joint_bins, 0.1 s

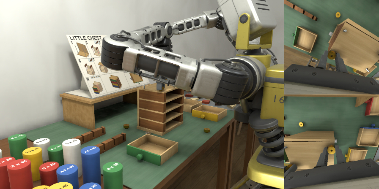R joints 138 20 -127 95 -45 74 39, 430 -88 200, 0 1 -100, 25 -97 -1, 23. L joints 106 28 -79 111 110 -101 -79, 348 64 200, 0 0 -100, 25 -97 0, 25. Torso joints 335. Base. Camera -141 825 383, 59 -77 -23, -79 -61 0

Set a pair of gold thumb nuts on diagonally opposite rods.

128 128 129 128 127 129 173 0 127 128 129 128 128 128 85 34 128 128 128 128
